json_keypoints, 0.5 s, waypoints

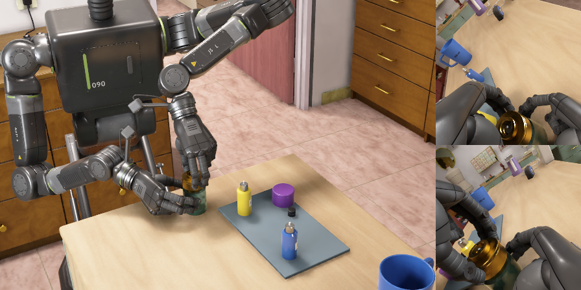R 509 93 39, 16 92 -34, 99 -17 0, 48, tips 15 12 125, 24 76 125, 6 75 125, -10 43 56, -22 42 51. L 510 98 90, 0 1 -100, -99 -13 0, 46, tips 14 -14 124, 24 -75 125, 6 -75 125, -10 -43 56, -22 -42 51. Camera 1627 -186 841, -83 26 -50, 32 95 -4
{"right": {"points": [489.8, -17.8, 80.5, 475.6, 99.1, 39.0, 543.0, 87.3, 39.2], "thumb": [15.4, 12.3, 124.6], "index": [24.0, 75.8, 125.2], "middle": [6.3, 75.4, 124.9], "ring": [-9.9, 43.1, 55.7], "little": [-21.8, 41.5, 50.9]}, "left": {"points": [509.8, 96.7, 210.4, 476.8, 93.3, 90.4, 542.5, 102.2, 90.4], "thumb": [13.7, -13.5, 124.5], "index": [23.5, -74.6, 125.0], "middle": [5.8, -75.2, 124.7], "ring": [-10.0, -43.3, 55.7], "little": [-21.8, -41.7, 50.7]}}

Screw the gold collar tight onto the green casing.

{"right": {"points": [489.3, -18.5, 79.9, 482.6, 97.4, 39.2, 536.0, 87.8, 39.1], "thumb": [18.0, 25.3, 123.5], "index": [23.3, 70.2, 124.4], "middle": [6.3, 69.7, 123.8], "ring": [-10.0, 43.3, 55.6], "little": [-21.2, 41.0, 51.3]}, "left": {"points": [507.3, 97.3, 206.4, 488.6, 115.6, 86.5, 526.9, 81.1, 86.3], "thumb": [15.1, -36.0, 121.3], "index": [22.5, -64.7, 123.3], "middle": [5.8, -65.0, 122.1], "ring": [-10.1, -43.6, 55.6], "little": [-21.0, -40.8, 51.1]}}
